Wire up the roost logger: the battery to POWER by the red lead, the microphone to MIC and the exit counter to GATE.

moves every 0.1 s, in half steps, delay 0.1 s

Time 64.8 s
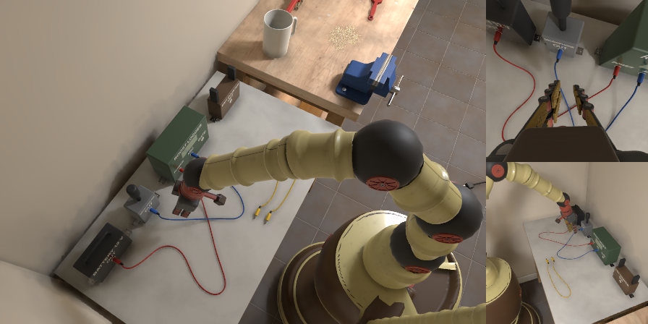C562 R458746339468594508517497598028e560616314

R574496511519470508500
R575496509519468502500
R575498509519466495500
R576496510519466489500
R576496510515468484500
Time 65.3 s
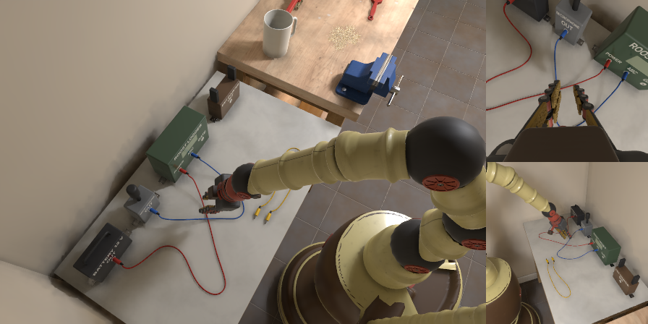C562 R477746341457589513489481598028e577610311

R576498510511470480500
R576500510507470475500
R576500510504472473500
R576504510501474470500
R575508509498476468500
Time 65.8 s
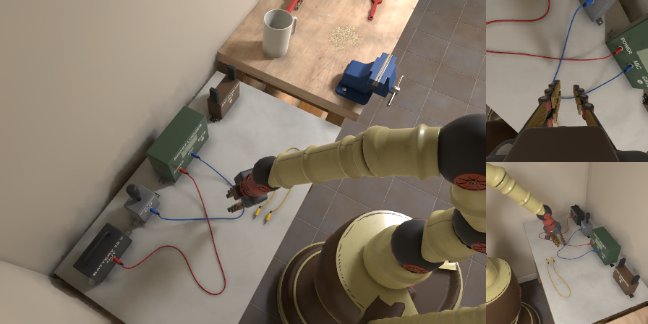C562 R497747344470595511458476588028e587607310

R571518508497476469500
R562526506495474471500
R550532505495470475500
R536530503494468479500
R523522500494472485500
